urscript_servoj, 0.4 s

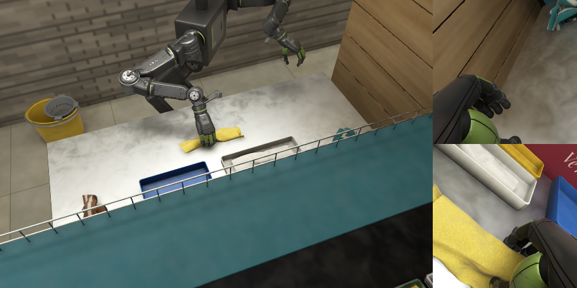R joints 99 125 -110 137 -136 68 -111, 251 -503 875, 1 3 -100, 68 -73 -2, 35, tips 15 23 124, 21 72 125, 4 73 125, -13 70 122, -28 71 109. L joints 94 21 -86 111 -132 91 -95, 497 0 1001, 17 0 -98, -98 5 -17, 41, tips 15 -19 124, 21 -75 125, 4 -75 125, -12 -75 121, -27 -77 110. Torso joints 375. Base. Camera 706 -1508 2164, -25 59 -77, 93 36 -2
servoj([1.7294, 2.1771, -1.9218, 2.3888, -2.3667, 1.1830, -1.9340]) # right
rq_move(163) # right
set_thumb([0.015, 0.023, 0.124]) # right
set_index([0.021, 0.072, 0.125]) # right
set_middle([0.004, 0.073, 0.125]) # right
set_ring([-0.013, 0.070, 0.122]) # right
set_little([-0.028, 0.071, 0.109]) # right
servoj([1.6349, 0.3721, -1.4988, 1.9406, -2.3009, 1.5819, -1.6561]) # left
rq_move(146) # left
set_thumb([0.015, -0.019, 0.124]) # left
set_index([0.021, -0.075, 0.125]) # left
set_middle([0.004, -0.075, 0.125]) # left
set_ring([-0.012, -0.075, 0.121]) # left
set_little([-0.027, -0.077, 0.110]) # left
set_torso([0.375])
set_base([0.000, 0.000, 0.0000])

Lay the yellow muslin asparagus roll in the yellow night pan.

servoj([1.7294, 2.1771, -1.9225, 2.3879, -2.3660, 1.1820, -1.9340]) # right
rq_move(216) # right
set_thumb([0.015, 0.028, 0.123]) # right
set_index([0.021, 0.066, 0.125]) # right
set_middle([0.004, 0.069, 0.125]) # right
set_ring([-0.013, 0.067, 0.122]) # right
set_little([-0.028, 0.069, 0.109]) # right
set_thumb([0.015, -0.020, 0.124]) # left
set_index([0.021, -0.074, 0.125]) # left
set_middle([0.004, -0.074, 0.125]) # left
set_ring([-0.013, -0.075, 0.121]) # left
set_base([0.000, 0.000, -0.0002])
